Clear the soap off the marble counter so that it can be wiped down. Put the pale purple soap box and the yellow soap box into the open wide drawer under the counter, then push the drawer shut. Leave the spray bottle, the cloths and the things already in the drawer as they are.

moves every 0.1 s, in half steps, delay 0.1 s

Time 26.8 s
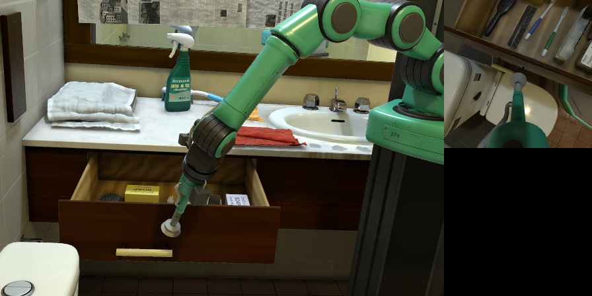C518 R478630495471591530585510552040e549511497

hold
R502498502
hold
R501498506
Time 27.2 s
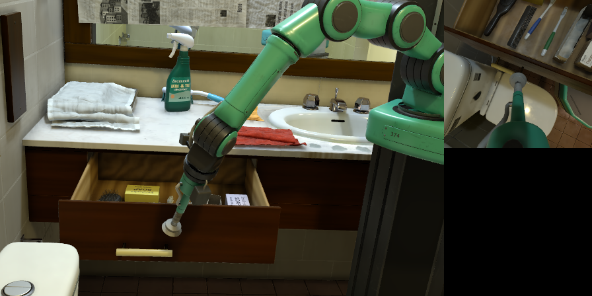C518 R478629495471591530585510552040e550510497

R499498520502502500500
R498498533
R499500538
R499500540500500498500
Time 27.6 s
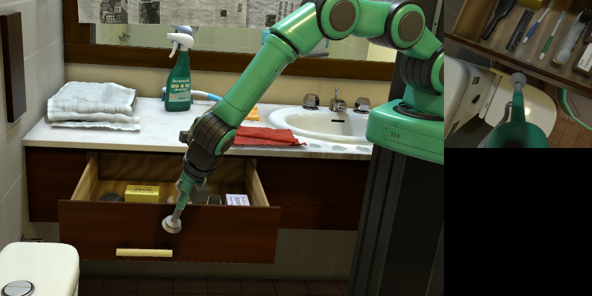C518 R478629500471591531585510552040e549510499

R498500543
R497498551502500498500
R495498569
R495498585502500498500
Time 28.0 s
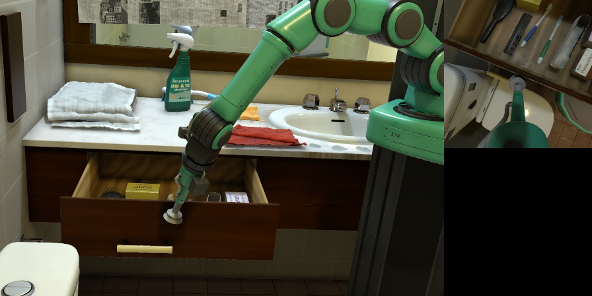C518 R477629509472591531585508552040e548509503

R493498598
R492500604502502498500
R492500606
R494500606
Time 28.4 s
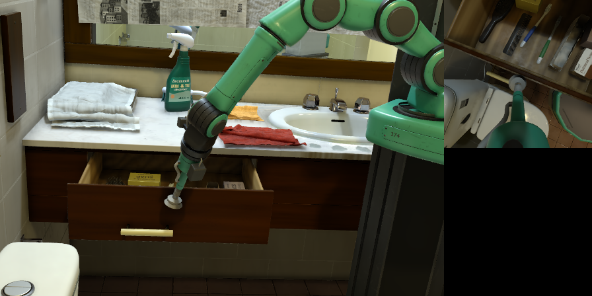C518 R476629529474591532586507551040e546507513

R494498606502500500500
R494498606
R492498604502500498500
R493498600504500497500
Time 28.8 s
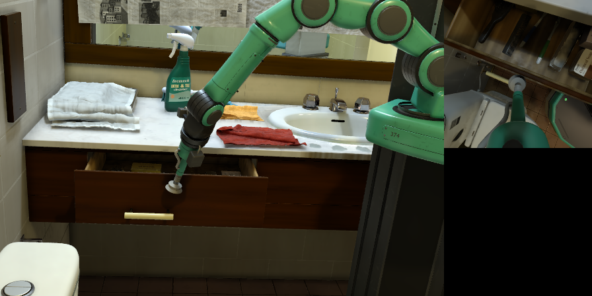C518 R474630550474591533586506551040e545507525

R492498592
R495500581
R495500569
R496498559502502500500
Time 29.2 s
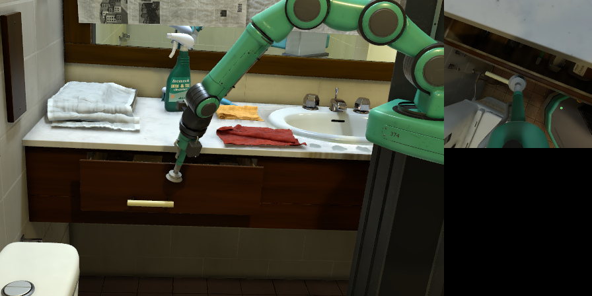C518 R473630568475590534586504551040e544510536

R498498545
R499498534502500500500
R499498526
R499498520
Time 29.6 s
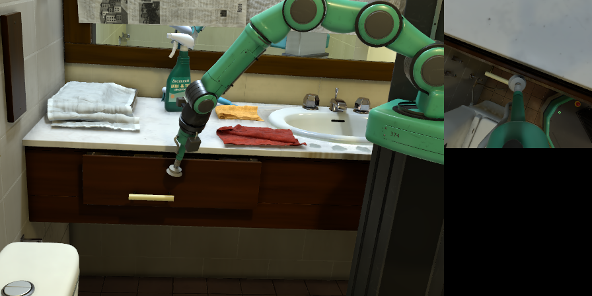C518 R472630577475590536586503551040e544511540

R498500516
R498498516
R498498516
R500498516
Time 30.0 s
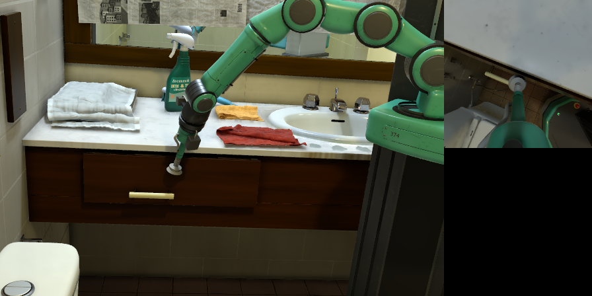C518 R472630580475590536586503551040e544512542

R500500512
R500498512
R500498512502500500500
R500496514
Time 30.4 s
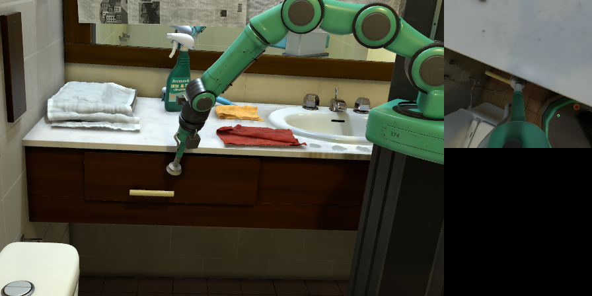C518 R472630583475590536586503551040e544513544

R500498514
R500498516
hold
hold
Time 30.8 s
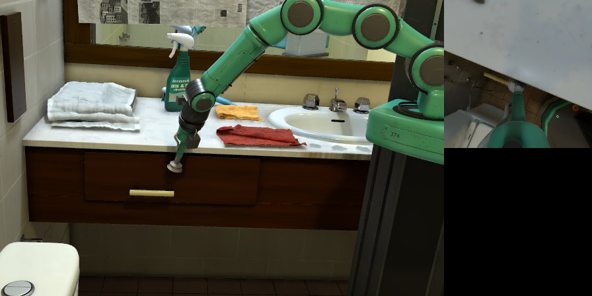C518 R472630584476590536586502551040e544514545

hold
R499490490
R500486468
R504478439
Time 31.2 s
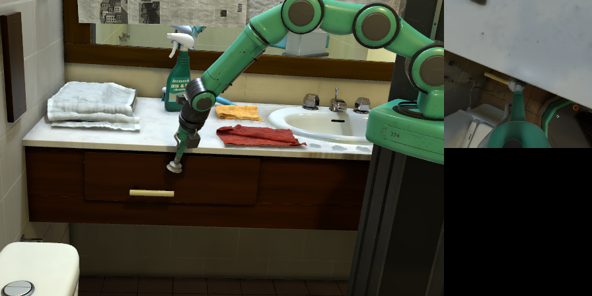C518 R472629583475590537586503551040e544513544

R509466418
R507448418
R507440428
R505450451
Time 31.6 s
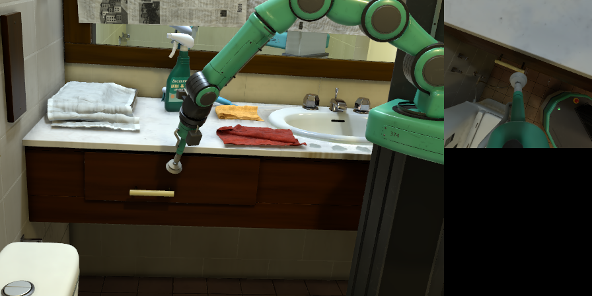C518 R473621567475590537586503551040e546505536

R506466469
R504482485
hold
hold
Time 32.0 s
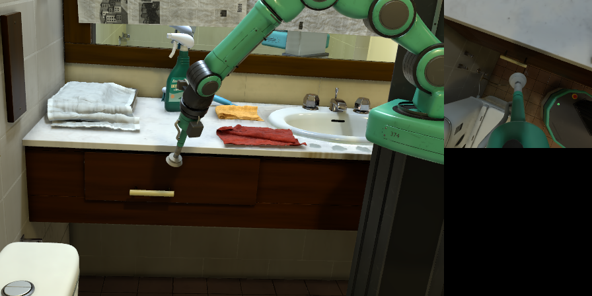C518 R474614561475590536586503551040e549499531

hold
hold
hold
hold
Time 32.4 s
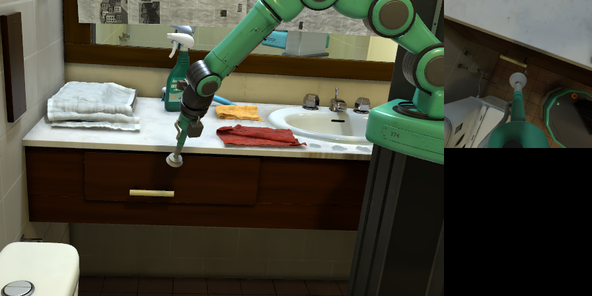C518 R474615561476590536586503551040e549499531

hold
hold
hold
hold
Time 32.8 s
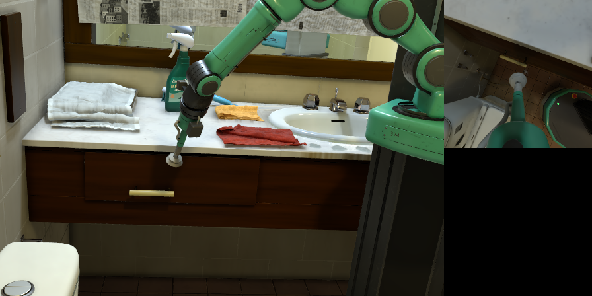C518 R474615561476590536586503551040e548499531

hold
hold
hold
hold
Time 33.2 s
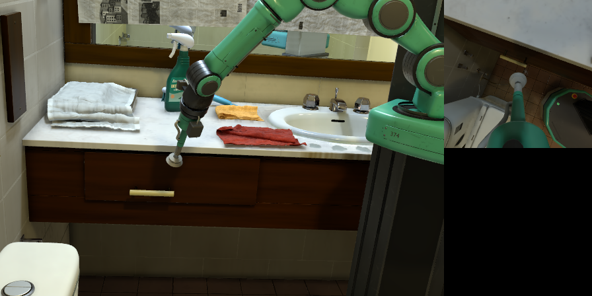C518 R474615561476590536586503551040e548499531

hold
hold
hold
hold
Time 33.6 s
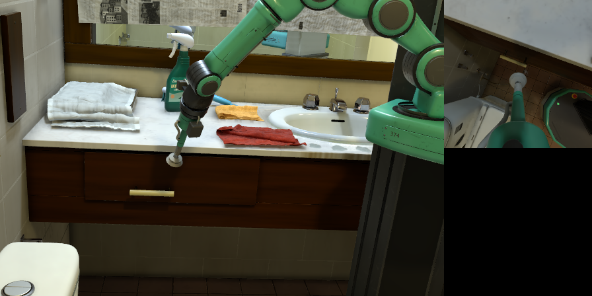C518 R474615561476590536586503551040e548499531

done
